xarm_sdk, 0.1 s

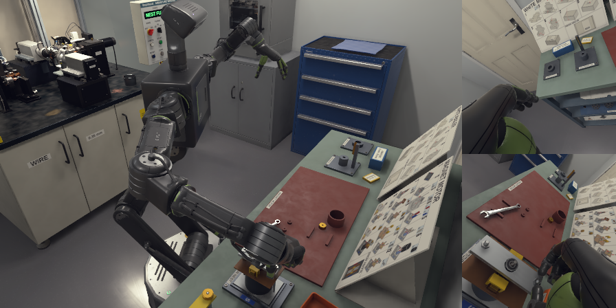R 401 -549 111, 1 0 -100, 42 91 0, 6, tips 17 32 106, 18 62 108, 6 43 74, -10 41 66, -22 39 60. L 333 302 306, 0 0 -100, -100 0 0, 96, tips 15 12 123, 21 -106 124, 4 -106 125, -13 -107 122, -28 -104 102. Base. Camera 376 -1083 775, -13 84 -53, 99 15 -1
right.set_servo_cartesian([401.1, -548.5, 110.9, 179.9, 0.4, 155.4])
right.set_gripper_position(52)
right.move_thumb(17.3, 31.8, 106.0)
right.move_index(18.1, 61.9, 108.1)
right.move_middle(6.5, 43.4, 73.8)
right.move_ring(-10.0, 40.6, 66.0)
right.move_little(-21.5, 38.8, 59.8)
left.set_servo_cartesian([332.6, 301.7, 306.1, 179.8, 0.1, -89.9])
left.set_gripper_position(850)
left.move_thumb(15.0, 12.0, 123.1)
left.move_index(21.1, -105.7, 124.2)
left.move_middle(4.0, -106.2, 125.3)
left.move_ring(-12.6, -106.9, 121.5)
left.move_little(-28.2, -104.4, 102.2)
base.move(0.0, 0.0, 0.0)

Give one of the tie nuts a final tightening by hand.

right.set_servo_cartesian([400.9, -548.5, 110.7, 180.2, 0.0, 159.9])
right.set_gripper_position(54)
right.move_thumb(17.3, 31.7, 106.0)
right.move_index(18.1, 61.7, 108.1)
right.move_middle(6.5, 44.3, 73.2)
right.move_ring(-10.1, 40.6, 65.9)
right.move_little(-21.3, 38.8, 59.8)
left.set_servo_cartesian([333.0, 301.5, 306.3, 179.9, 0.0, -89.9])
base.move(0.1, 0.1, 0.0)
